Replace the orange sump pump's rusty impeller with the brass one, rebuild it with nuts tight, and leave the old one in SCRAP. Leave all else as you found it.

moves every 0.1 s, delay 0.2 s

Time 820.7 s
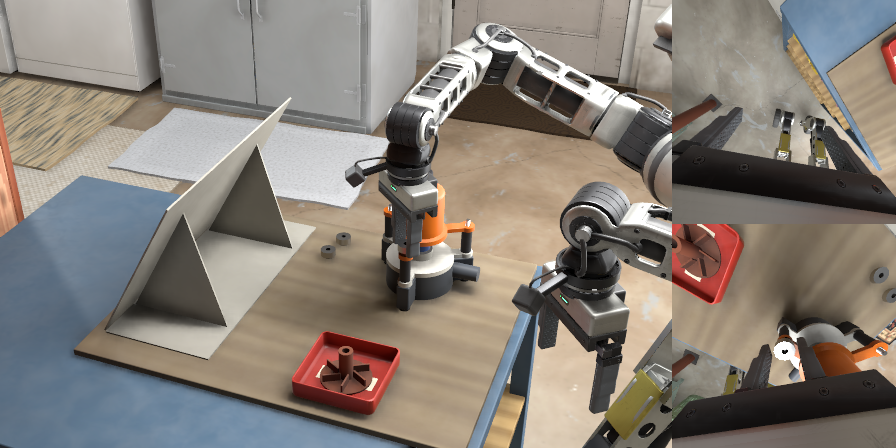C532 R524708568500600500450500587036e563650629 L566686463500600500470500595110e629642430

R500500500500448500500
R500501500500448500500
R500500500500448500500e499503500
R500500500500449500500
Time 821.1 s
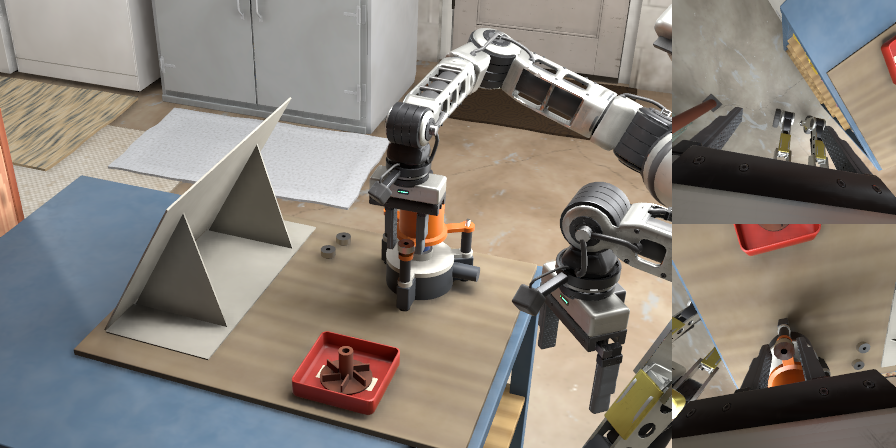C532 R524708568500600500403500526036e562653629 L566686463500600500470500595110e629642430

R500500500500449500500
R500500500500448500500
R500500500500448500500e499502500
R500500500500448500500
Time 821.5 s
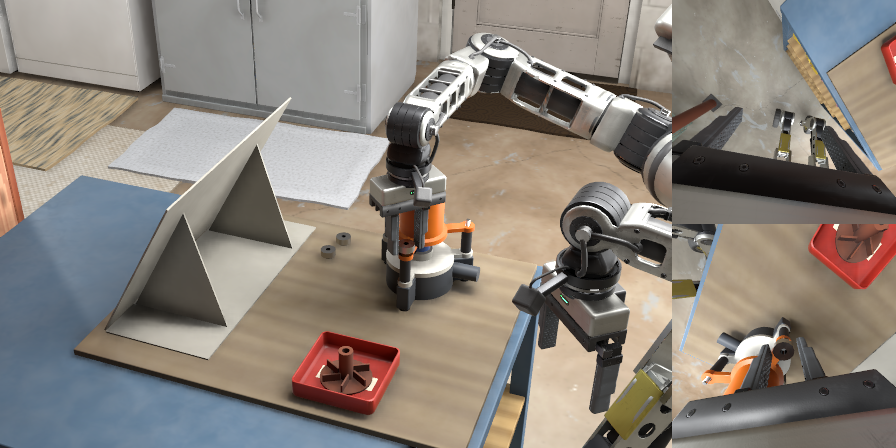C532 R525709568500600500413500451036e562655630 L566686463500600500470500595110e629642430

R500500500500448500500
R500501500500448500500
R500500500500448500500
R500500500501452500500e500501500
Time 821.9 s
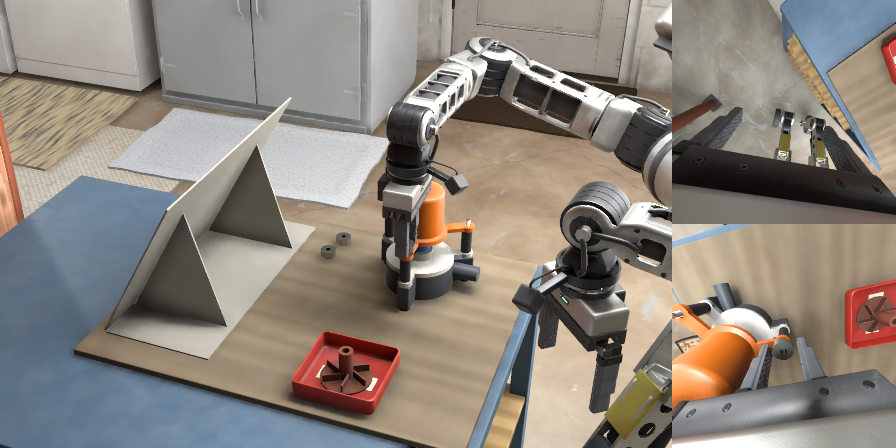C532 R525708568500600500473500404036e561657630 L566686463500600500470500595110e629642430

R500500500501470500500
R500500500500489500500
hold
R500500500
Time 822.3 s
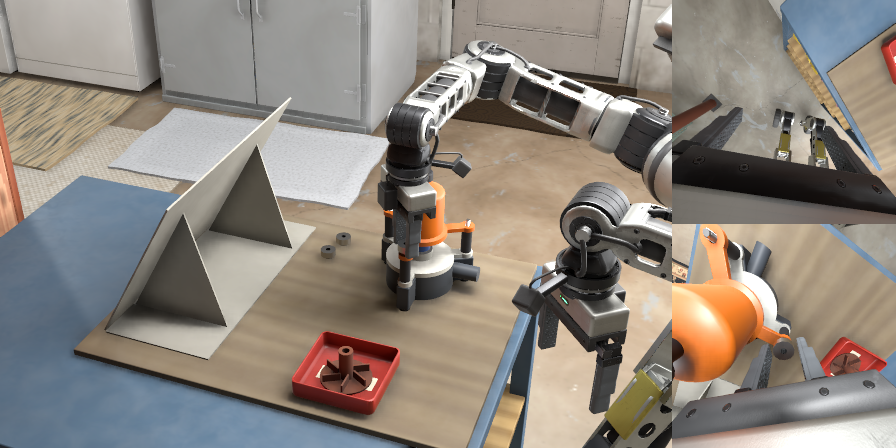C532 R525709568500600500537500407036e561658630 L566686463500600500470500595110e629642430

hold
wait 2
R499500500
hold
hold
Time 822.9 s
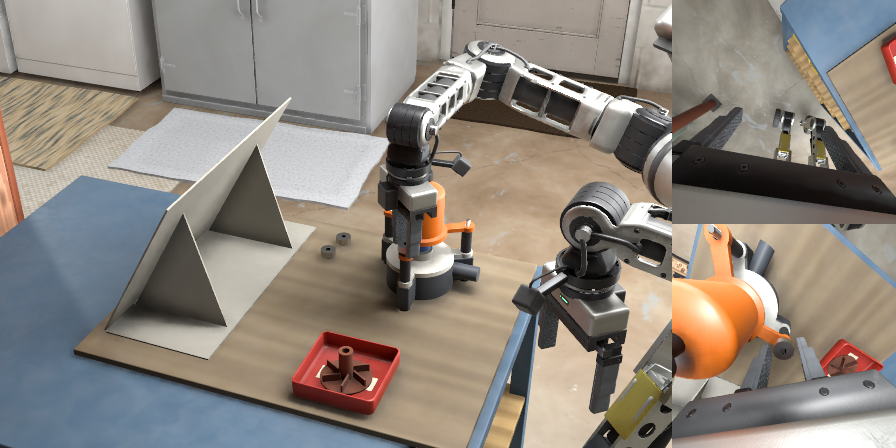C532 R525709568500600500538500408036e561658630 L566686463500600500470500595110e629642430

hold
R500500500500500500464
hold
hold
hold
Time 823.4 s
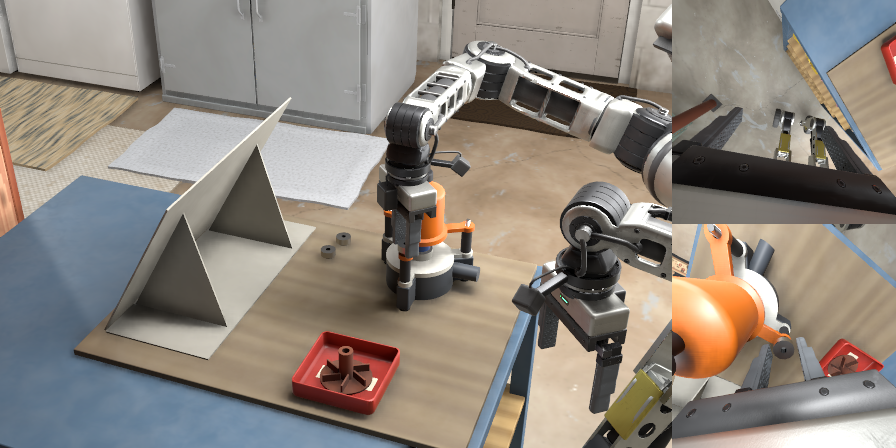C532 R524709568500600500538500408025e561658630 L566686463500600500470500595110e629642430

R500500500500512500500
R500500500500532500500
R500500500500547500500
R500500499500551500500e501494499
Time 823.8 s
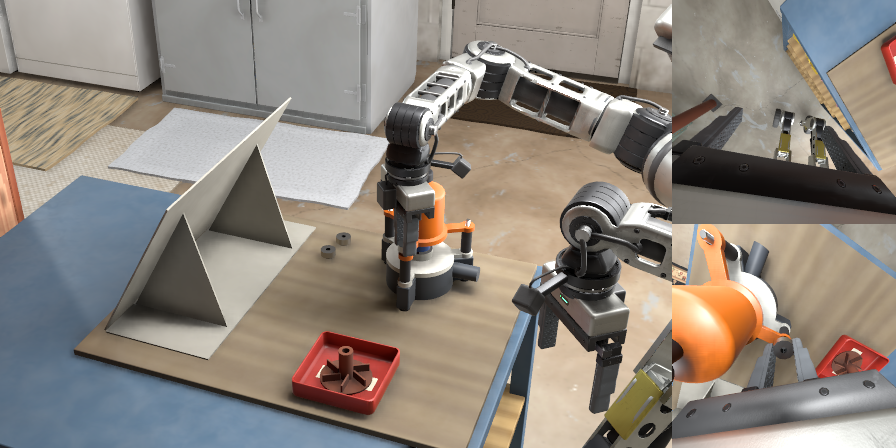C532 R524709568500600500525500403025e561658630 L566686463500600500470500595110e629642430

R500500499500552500500
R500500499500552500500
R500500499500552500500
R500500498500552500500e502494499
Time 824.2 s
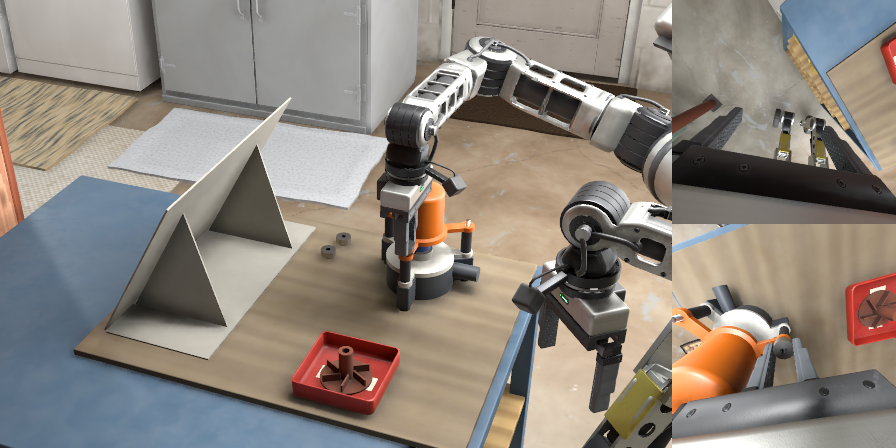C532 R524709568500600500451500413025e561656630 L566686463500600500470500595110e629642430

R500500498500552500500
R500500498500552500500
R499500498500552500500
R499500498500552500500e501493498
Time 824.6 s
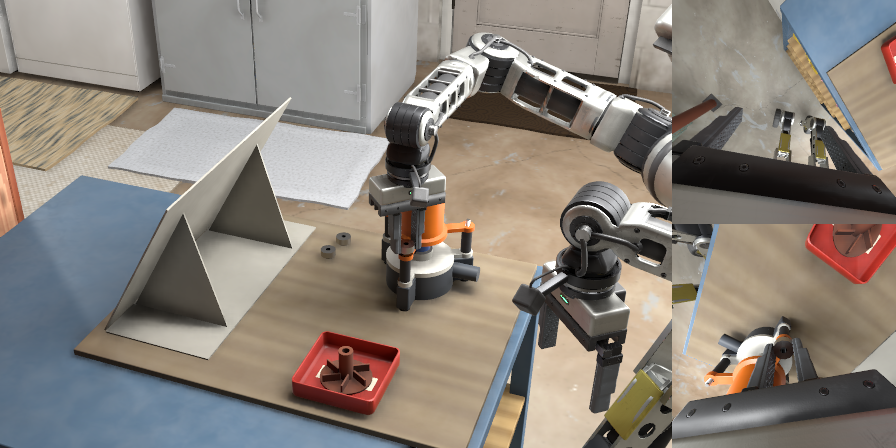C532 R525709568500600500404500473025e562654630 L566686463500600500470500595110e629642430

R499500498500552500500
R499500498500552500500
R498500498500552500500
R498500498500552501500e502492497
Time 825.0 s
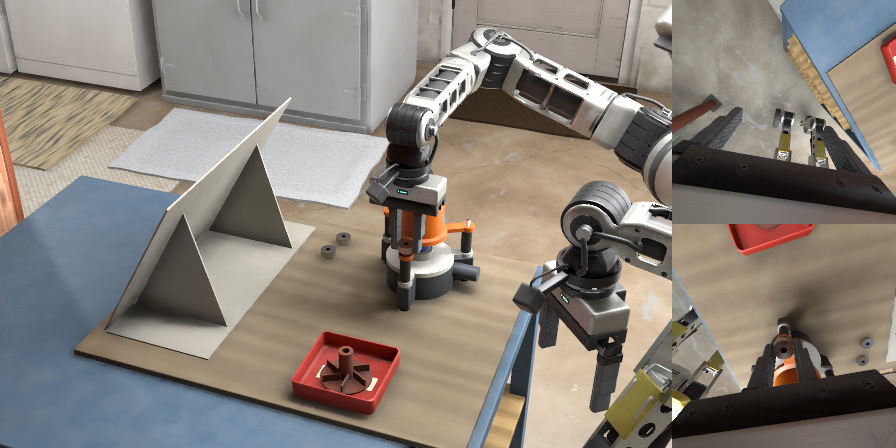C532 R525709568500600500413500549025e562652629 L566686463500600500470500595110e629642430

R498500498500552501500
R498500498500552501500
R497500499500552501500
R497500499500552501500e502492497
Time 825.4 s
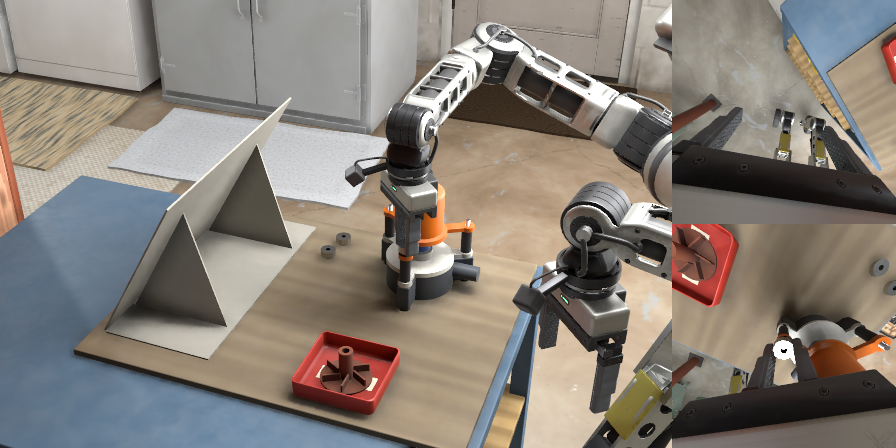C532 R525709568501600500473500596025e563650629 L566686463500600500470500595110e629642430

R497500499500552501500
R497500499501552501500
R498500500501552501500
R498500500501552500500e502491496
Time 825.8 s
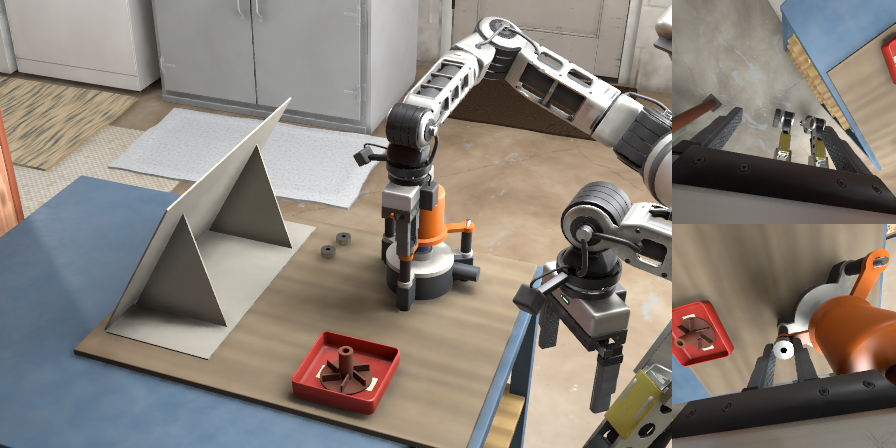C532 R525709568500600500549500587025e564647628 L566686463500600500470500595110e629642430

R498500500501552500500
R498500500501552500500
R498500500501541500500
R499500501500520500500
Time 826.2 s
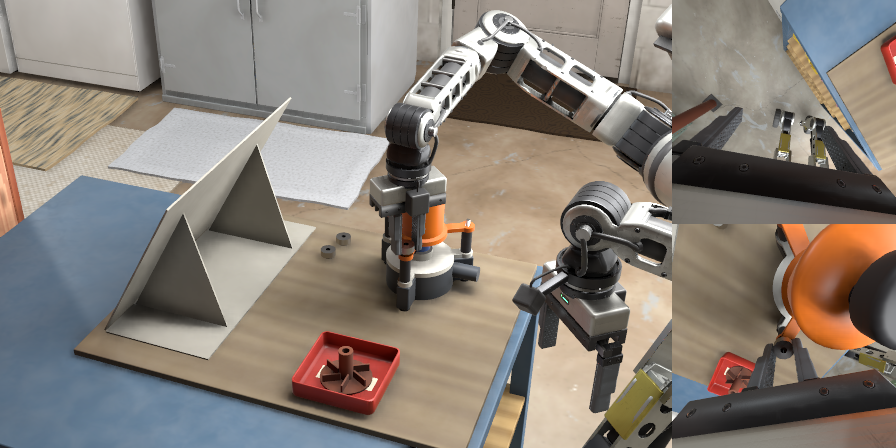C532 R525709567500600500596500527025e565644627 L566686463500600500470500595110e629642430

hold
hold
hold
R499500500500500500511
hold
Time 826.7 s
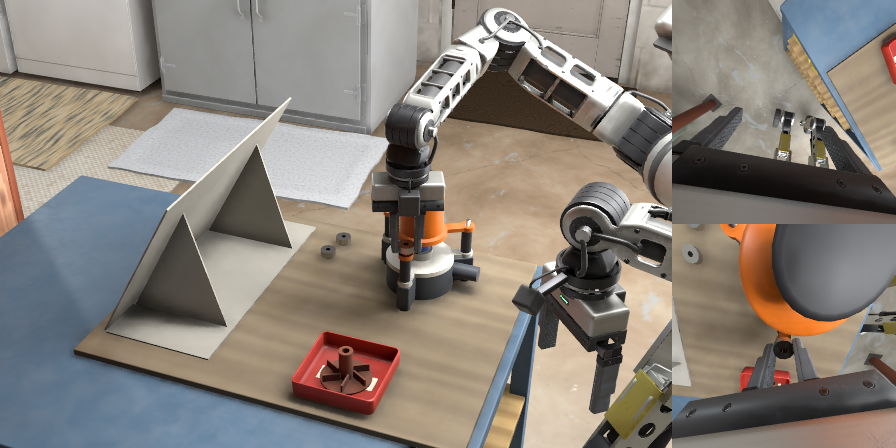C532 R525709567500600500600500500025e565643626 L566686463500600500470500595110e629642430

hold
hold
R500500501500488500500
R500500501500467500500e499503501
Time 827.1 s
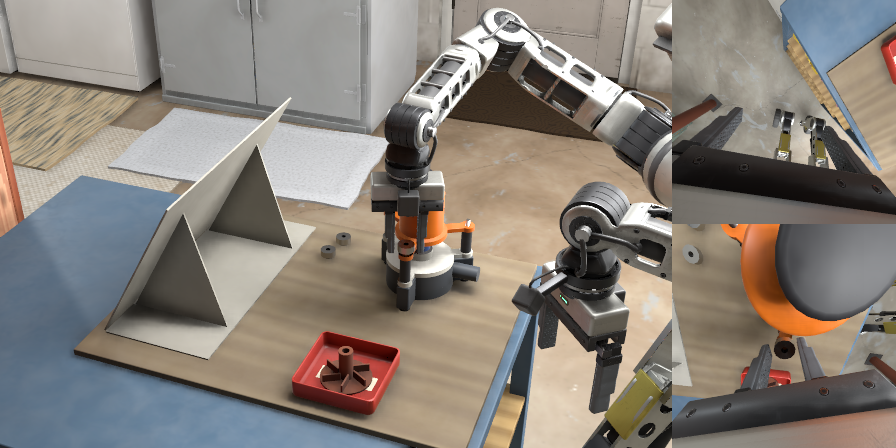C532 R524709567500600500600500500036e565643626 L566686463500600500470500595110e629642430

R500500500500453500500
R500500499500449500500
R500501500500448500500
R499500500500448500500e499505502
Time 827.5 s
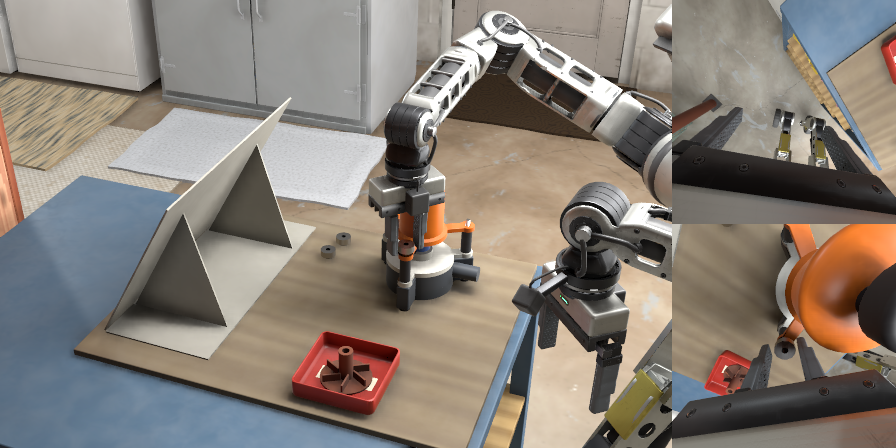C532 R524709567500600500587500549036e565644627 L566686463500600500470500595110e629642430

R500500500500448500500
R500500500500448500500
R500500500500448500500
R500500500500448500500
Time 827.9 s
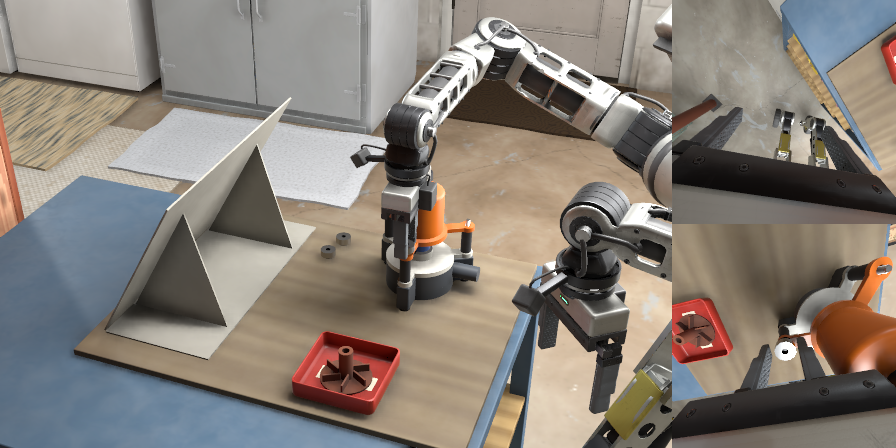C532 R524709567500600500527500596036e564647628 L566686463500600500470500595110e629642430

R500500500500448500500e499504502
R500500500500448500500
R500500500499448500500
R500501500499448500500
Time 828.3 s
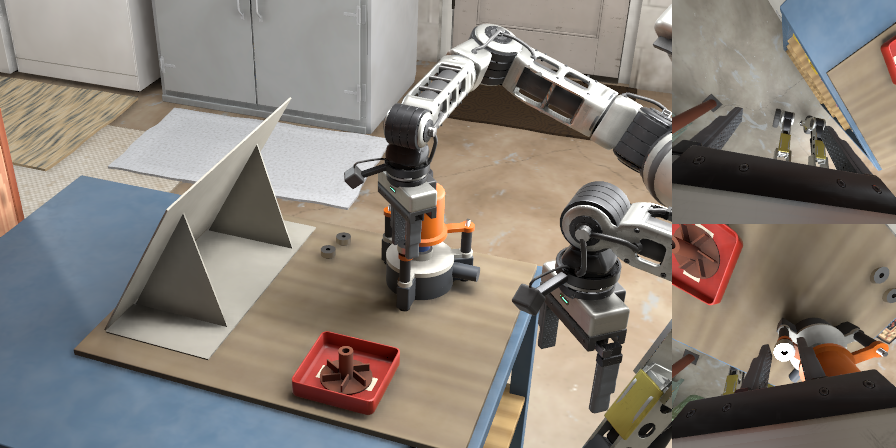C532 R524709568500600500451500587036e563650628 L566686463500600500470500595110e629642430

R500500500500448500500e500502501
R501500500500448500500
R500499499500448500500
R500500500500448500500
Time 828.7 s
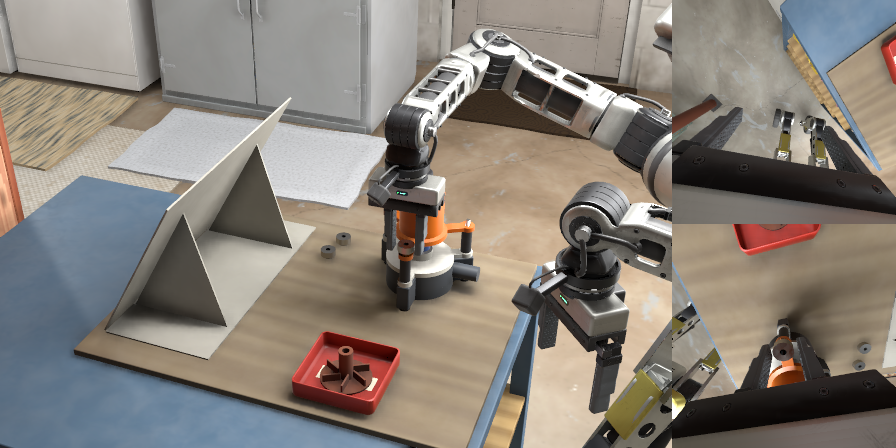C532 R524709568500600500404500526036e562652629 L566686463500600500470500595110e629642430

R500500500500448500500
R500501500500448500500e499503500
R500500500500448500500
R500500500500448500500
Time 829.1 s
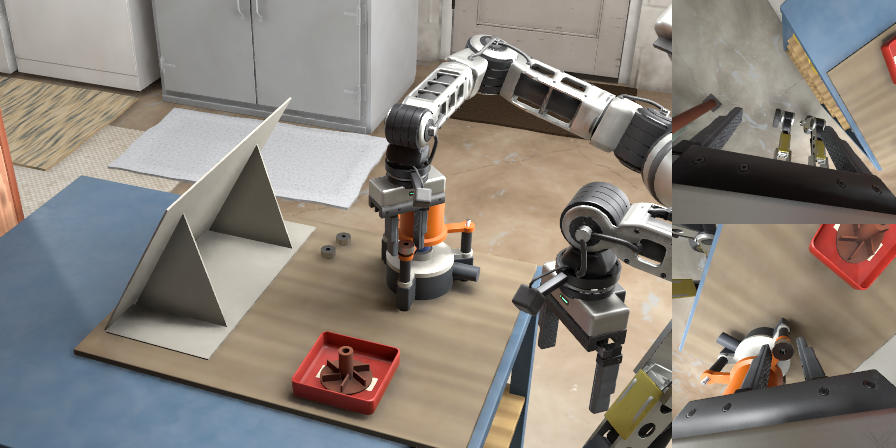C532 R524709567500600500413500450036e561655629 L566686463500600500470500595110e629642430

R500500501500448500500
R500500500500448500500e500502501
R500500500500448500500
R500500500500448500500
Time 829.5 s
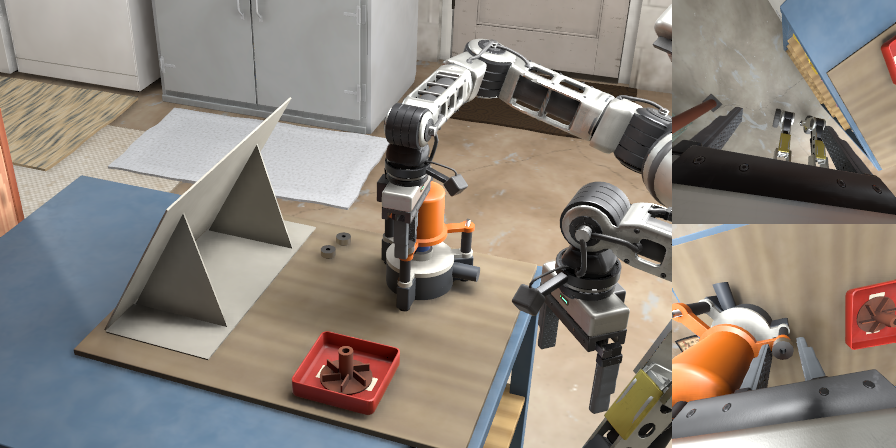C532 R524709568500600500474500403036e561657630 L566686463500600500470500595110e629642430

R500500500500449500500
R500500500500449500500e499501499
R500500500500460500500
R500500500500480500500
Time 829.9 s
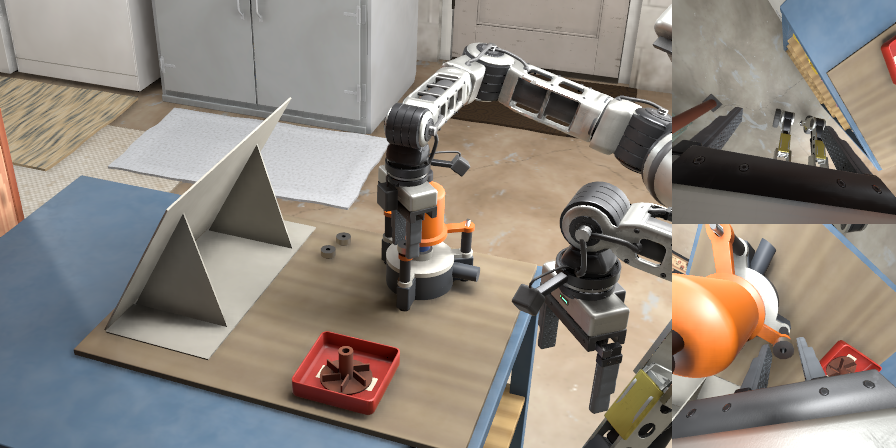C532 R524709567500600500549500413036e561659630 L566686463500600500470500595110e629642430

hold
hold
hold
R500500500500500500464
hold
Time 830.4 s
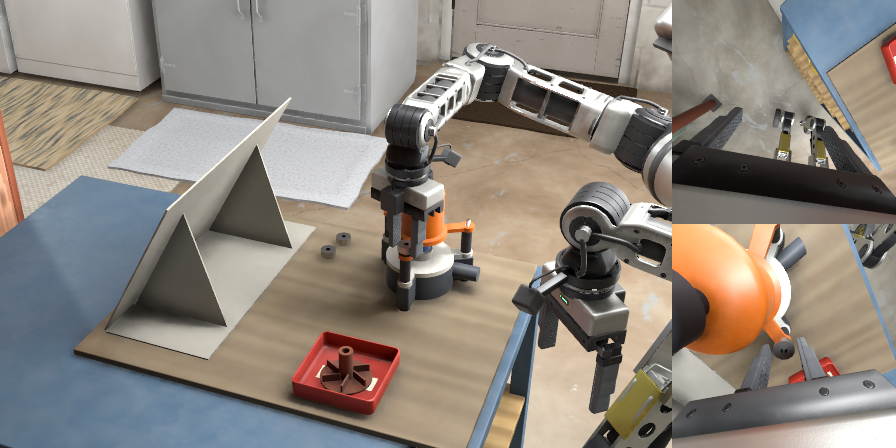C532 R524709568500600500571500430036e561659630 L566686463500600500470500595110e629642430

hold
hold
R500500500500512500500
R500500500500533500500
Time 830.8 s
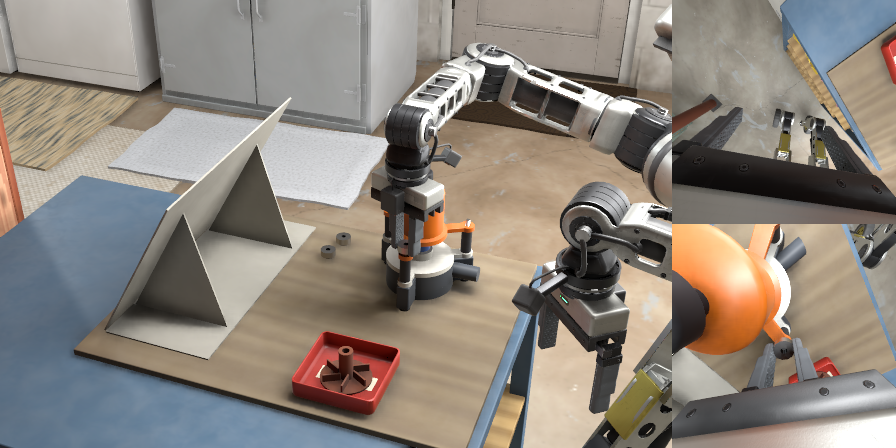C532 R524709568500600500571500430025e561659630 L566686463500600500470500595110e629642430

R500500500500547500500
R500500500500551500500e501495499
R500500500500552500500
R500500499500552500500
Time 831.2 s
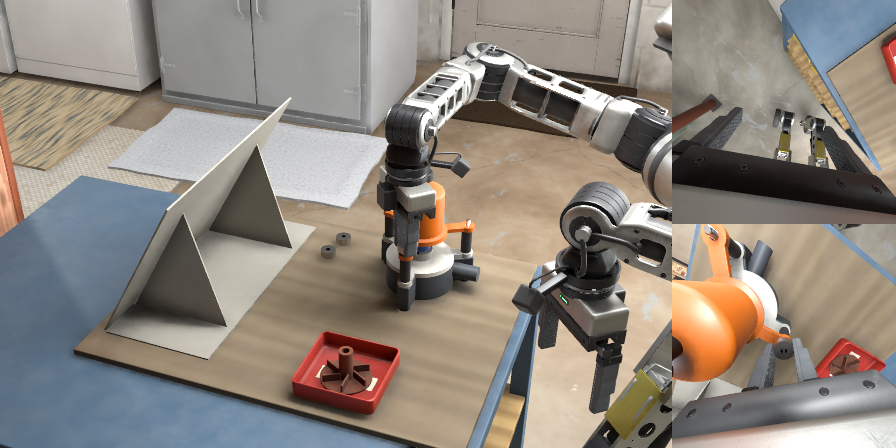C532 R524709568500600500527500404025e561658630 L566686463500600500470500595110e629642430

R500500499500552500500
R500500499500552500500e501493498
R500500499500552500500
R500500499500552500500
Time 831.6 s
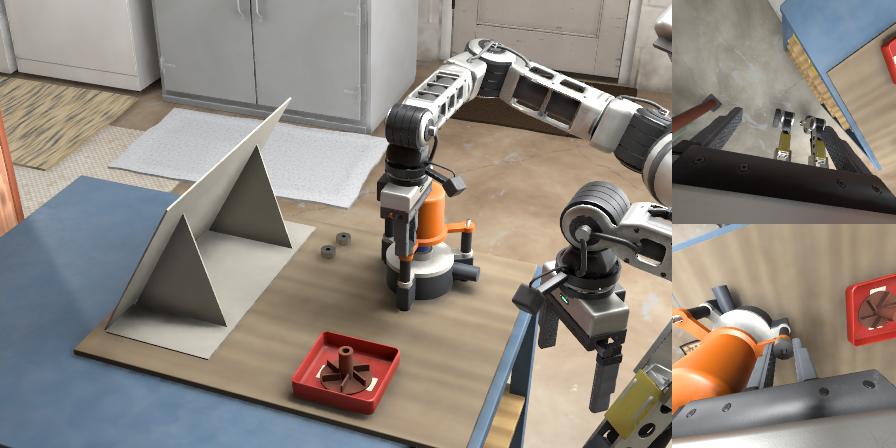C532 R524709568500600500451500413025e561657630 L566686463500600500470500595110e629642430

R500500499500552500500
R499500498500552500500
R499500498500552500500e501493497
R499500498500552500500
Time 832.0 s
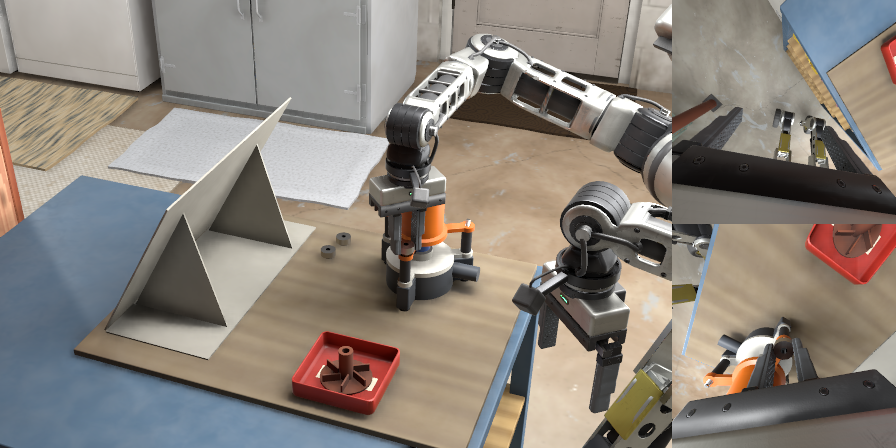C532 R525709568500600500404500473025e562655630 L566686463500600500470500595110e629642430

R499500498500552500500
R499500498500552500500
R499500498500552500500e501492497
R498500498500552500500
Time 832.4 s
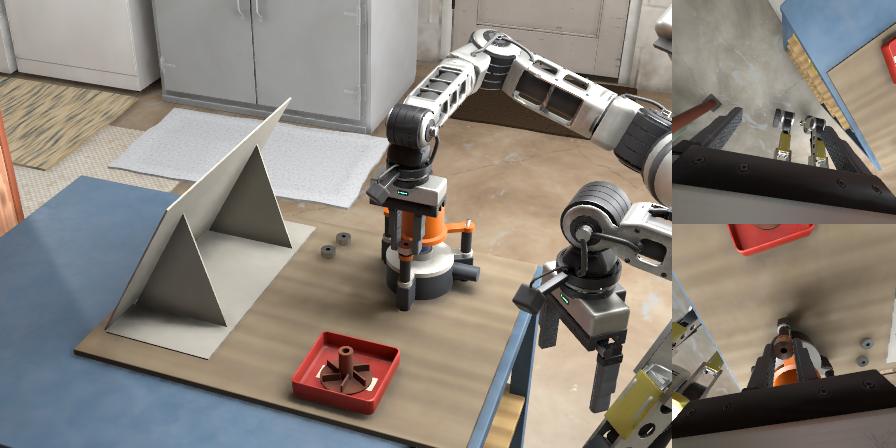C532 R525709568500600500413500549025e562653629 L566686463500600500470500595110e629642430

R498500498500552500500
R498500499500552500500
R498500499500552500500e502492497
R498500499500552500500
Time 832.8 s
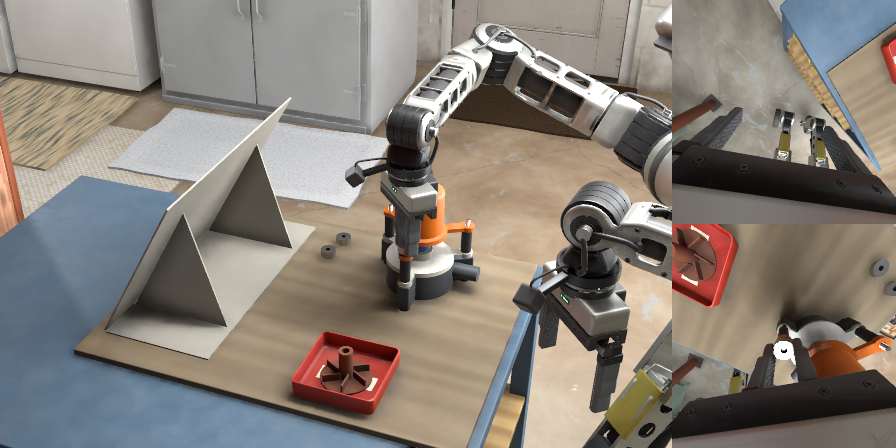C532 R525709568500600500473500596025e563650629 L566686463500600500470500595110e629642430

R498500499500552500500
R498500499500552500500
R498500499500552500500
R498500500500552500500e503491496
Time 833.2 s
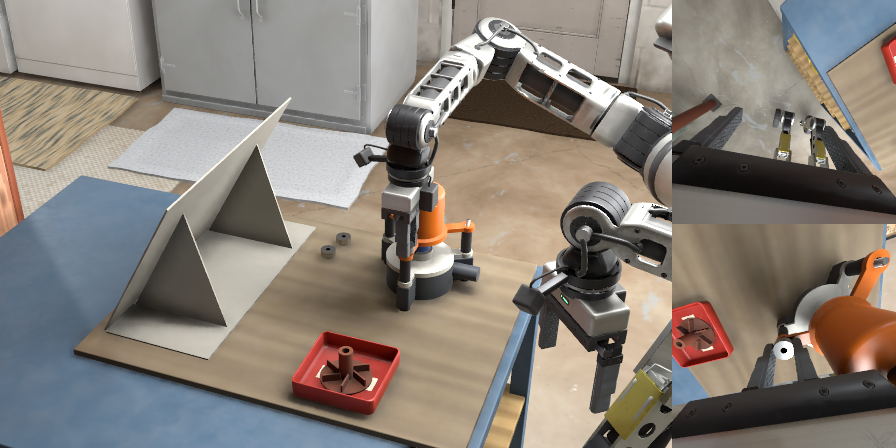C532 R525709568500600500549500587025e564647628 L566686463500600500470500595110e629642430

R498500500500552500500
R498500500500552500500
R498500500500541500500
R499500500500520500500
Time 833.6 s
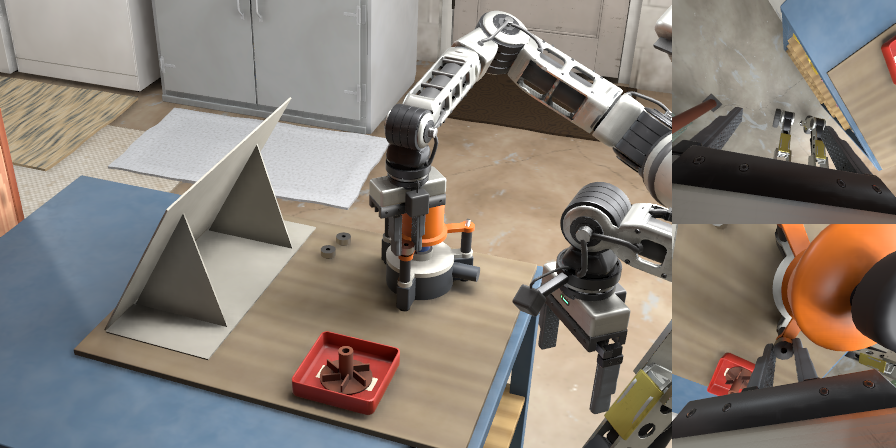C532 R525709568500600500596500527025e565644627 L566686463500600500470500595110e629642430

hold
hold
R499500500500500500511
hold
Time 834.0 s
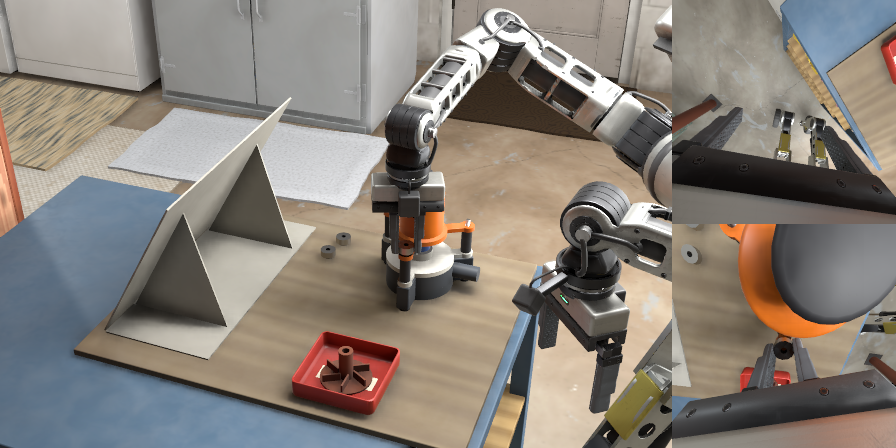C532 R525709568500600500600500500025e565643626 L566686463500600500470500595110e629642430

hold
hold
R500500500500496500500
R500500500500478500500
R500500500500458500500
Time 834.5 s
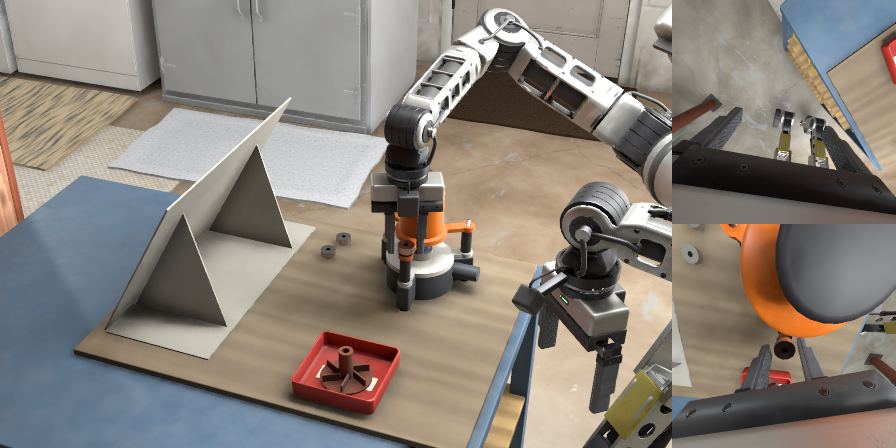C532 R524709568500600500600500500036e565643626 L566686463500600500470500595110e629642430

R500500500500450500500e498505502
R500500500500448500500
R500500500500448501500
R500500501500448500500
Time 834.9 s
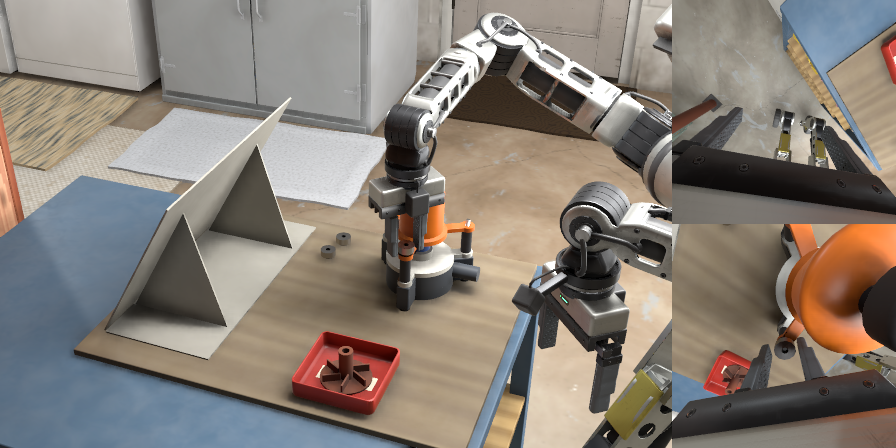C532 R524709568500600500587500549036e564645627 L566686463500600500470500595110e629642430

R500500500500448500500
R499500500500448500500e499504501
R500500500500448500500
R500500500500448500500
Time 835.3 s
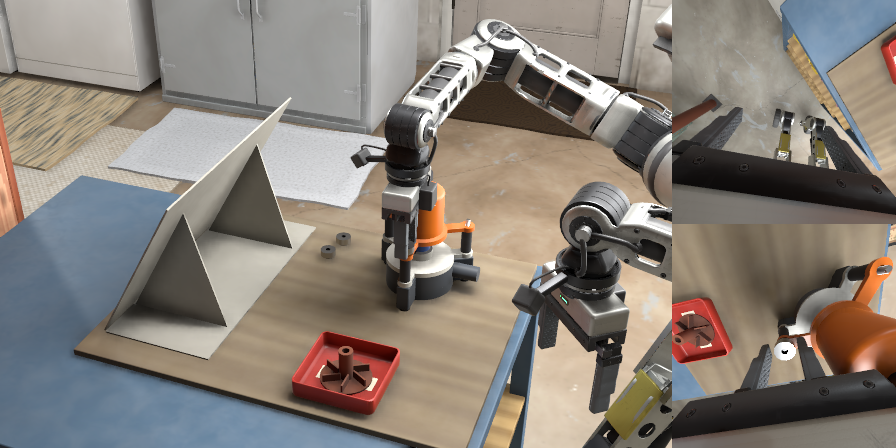C532 R524709568500600500526500596036e563649628 L566686463500600500470500595110e629642430

R500500500500448500500
R500500500500448500500e499504501
R500500500500448500500
R500500500500448500500
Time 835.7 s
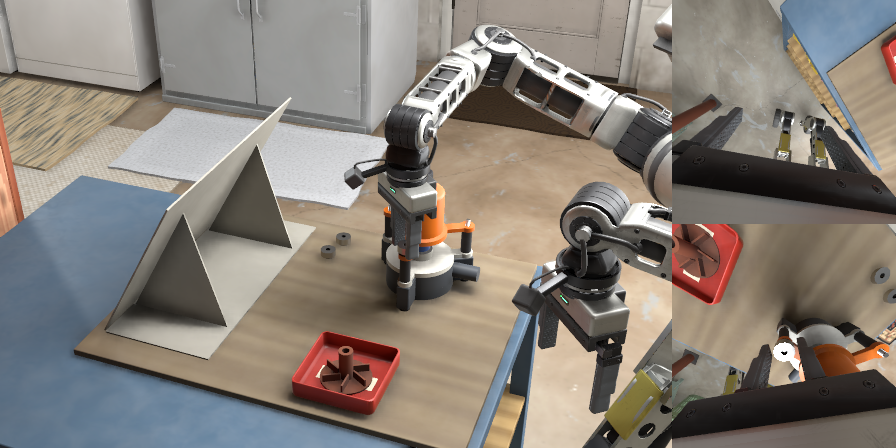C532 R524709568500600500450500587036e562651629 L566686463500600500470500595110e629642430

R500500500500449500500
R500501500500449500500e499503501
R500500500500448500500
R500500500500448500500
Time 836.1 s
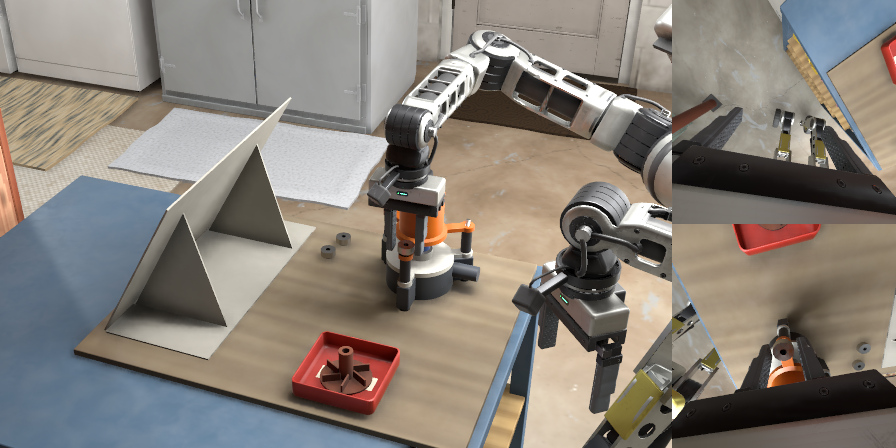C532 R524709568500600500404500527036e562653629 L566686463500600500470500595110e629642430

R500500500500448500500
R500500500500448500500e499503500
R500500500500448499500
R500500500500448499500
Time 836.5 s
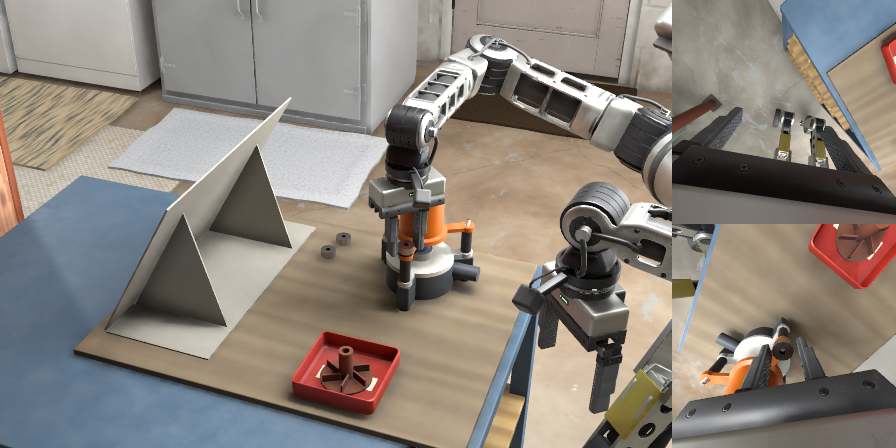C532 R524709568500600500413500451036e561655630 L566686463500600500470500595110e629642430

R500500500500448500500
R500500500500448500500e500502501
R500500500500448500500
R500500500500448500500
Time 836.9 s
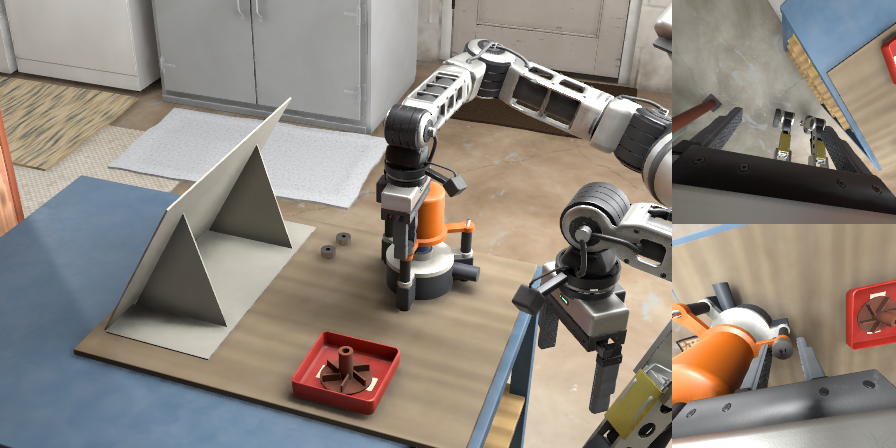C532 R524709568500600500473500404036e561657630 L566686463500600500470500595110e629642430

R500500500500448500500
R500500500500452500500e500501500
R500500500500470500500
R500500500500489500500
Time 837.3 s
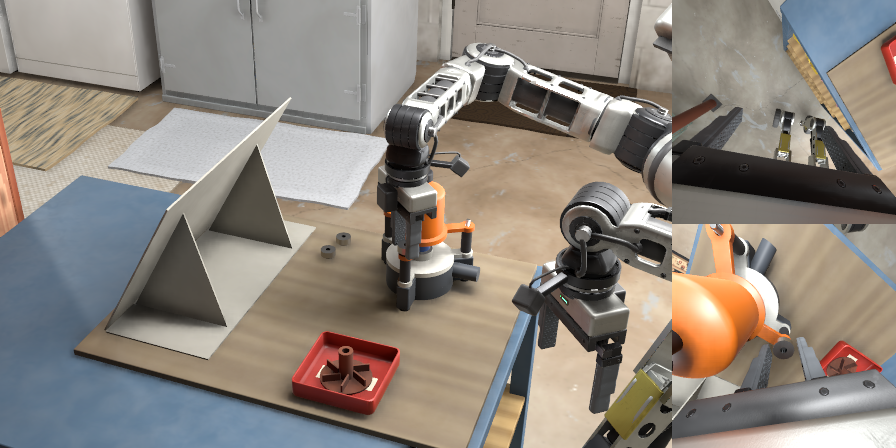C532 R524709568500600500550500413036e560659630 L566686463500600500470500595110e629642430

R500500500
hold
R500500500500500500464
hold
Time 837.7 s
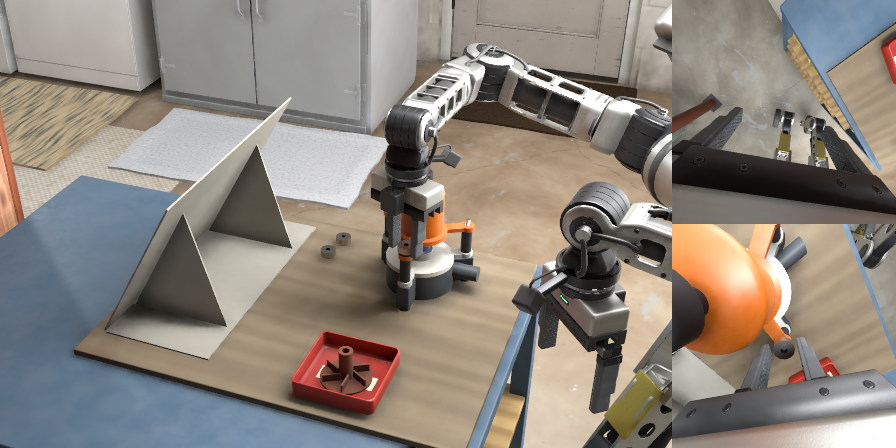C532 R524709568500600500571500430036e561659630 L566686463500600500470500595110e629642430

hold
hold
R500500500500504500500
R500500500500523500500
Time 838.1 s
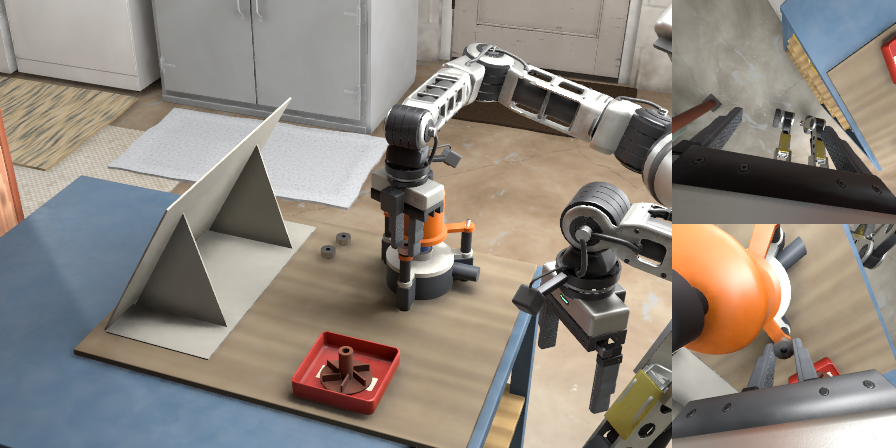C532 R524709568500600500571500430025e560659630 L566686463500600500470500595110e629642430

R500500500500543500500
R500500500500551500500
R500500500500553500500e501494499
R500500500500553500500
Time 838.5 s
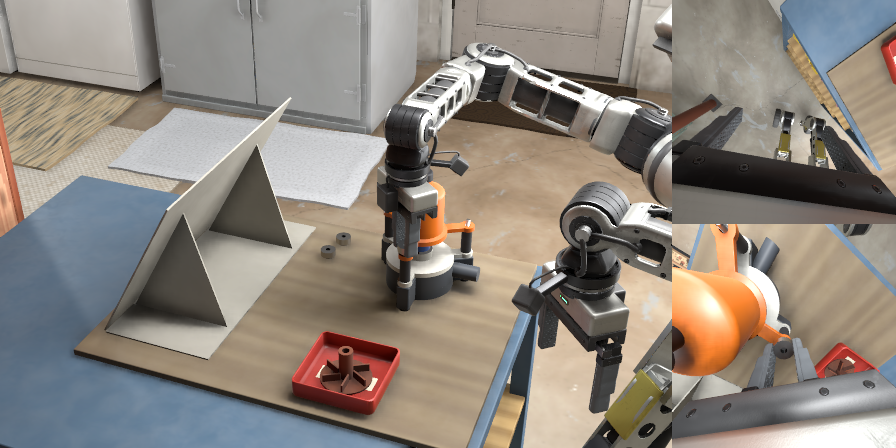C532 R524709568500600500535500406025e561659630 L566686463500600500470500595110e629642430

R500500499500553500500
R500500499500553500500
R500500499500554500500e501494499
R500500499500554500500
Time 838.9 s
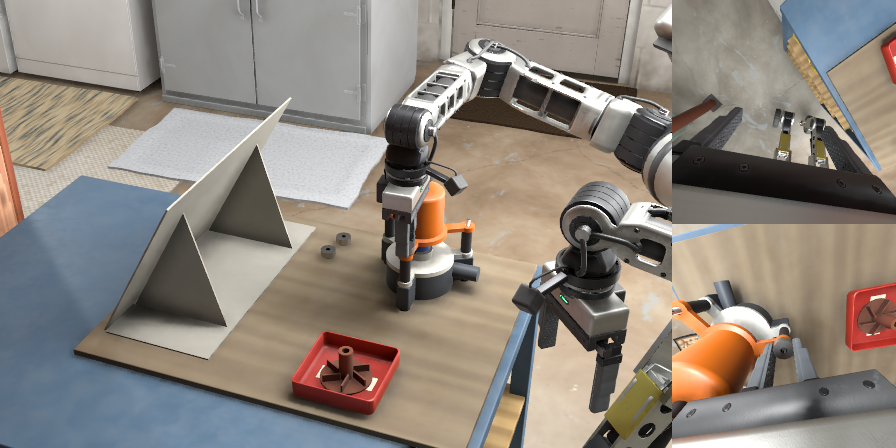C532 R524709568500600500457500410025e561657630 L566686463500600500470500595110e629642430

R500500498500553500500
R500500498500553500500
R499500498500553500500e501493497
R499500498500553500500
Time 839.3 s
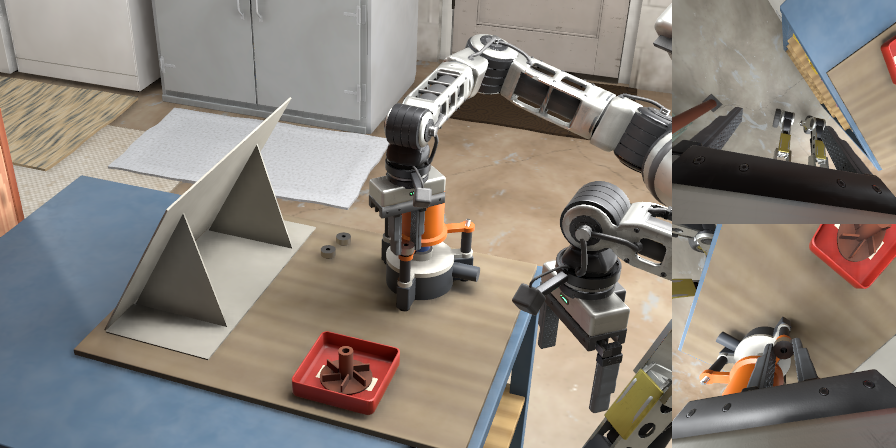C532 R524709568500600500405500468025e562655630 L566686463500600500470500595110e629642430

R499500498500553500500
R499500498500553500500
R498500498500553500500e501493497
R498500498500554500500
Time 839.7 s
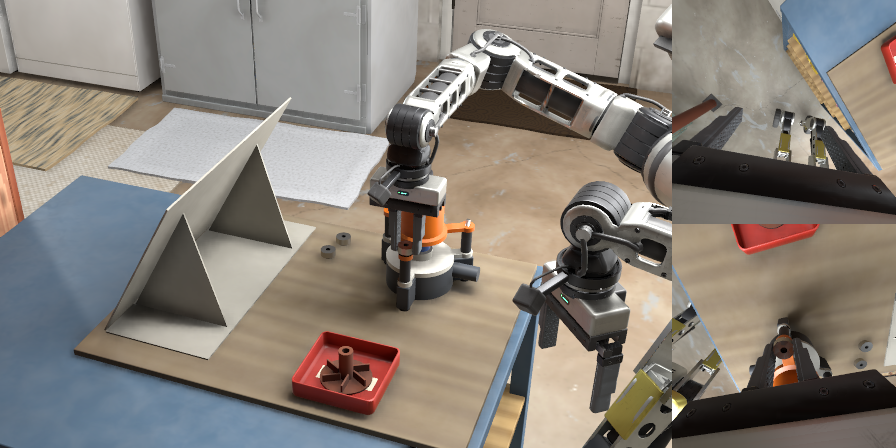C532 R525709568500600500411500546025e562653630 L566686463500600500470500595110e629642430

R498500498500554500500
R498500498500554500500
R498500499500554501500e502492497
R498500499500555501500
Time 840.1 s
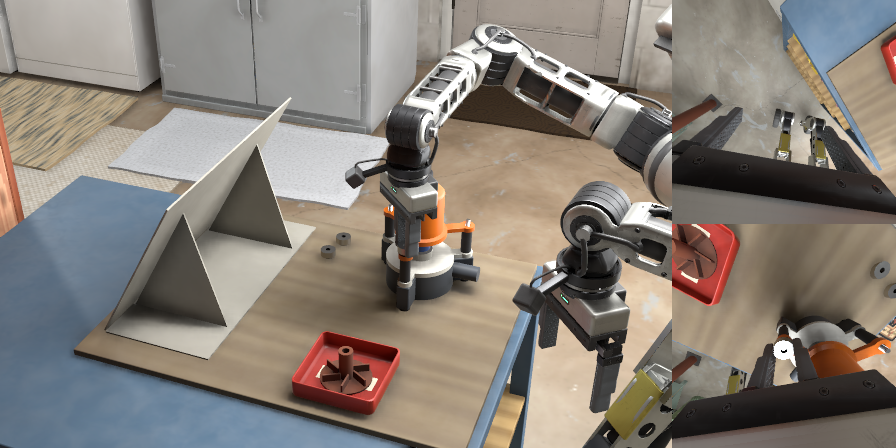C532 R525709568501600500471500596025e563651629 L566686463500600500470500595110e629642430

R499500499500556500500
R500500499500555500500
R500500499500551500500e502492497
R500500498500532500500
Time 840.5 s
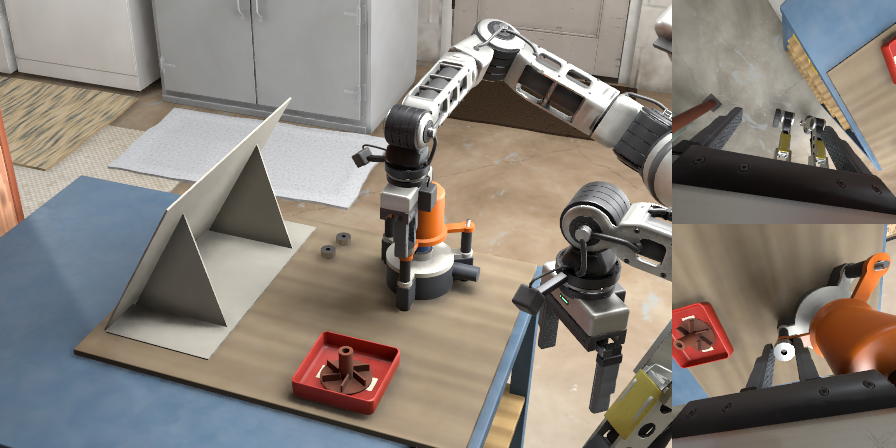C532 R524709568500600500549500587027e563648628 L566686463500600500470500595110e629642430

R499500498500513500500
R499500499
hold
R499500499500501501510
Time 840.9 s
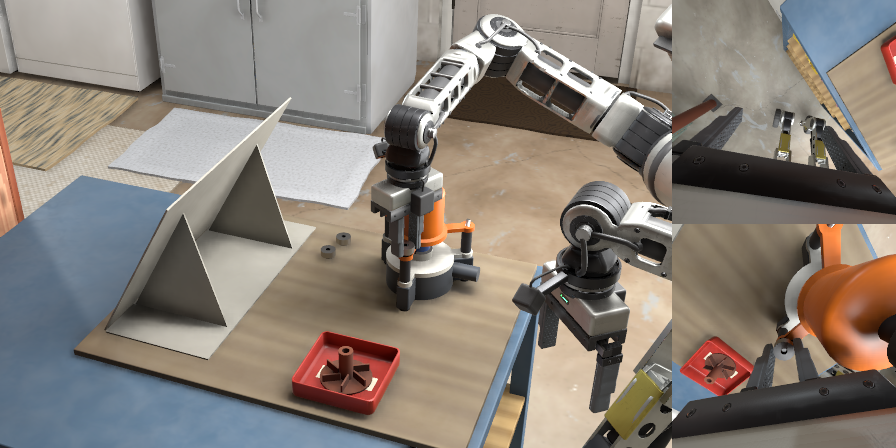C532 R525709568500600501578499563027e564646627 L566686463500600500470500595110e629642430

hold
hold
hold
R500499500
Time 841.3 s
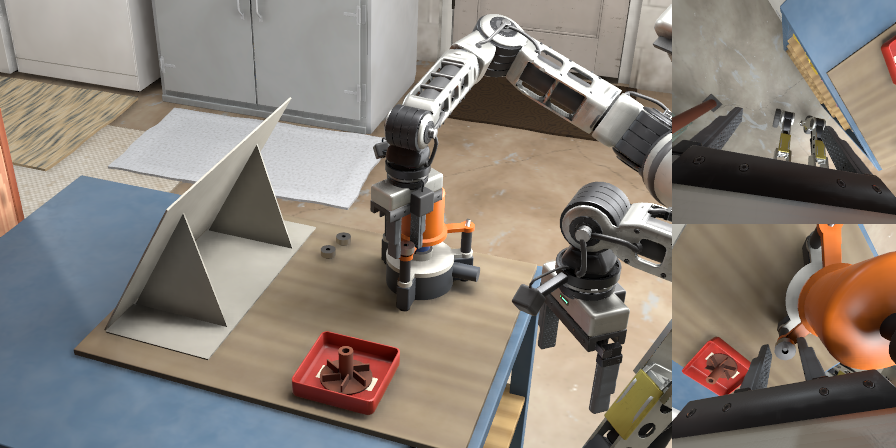C532 R524709567500600501578500562037e564646627 L566686463500600500470500595110e629642430

R500492500
R498483500500498500500
R487476503500487500500
R474476506500475500500
R463492512500463499500
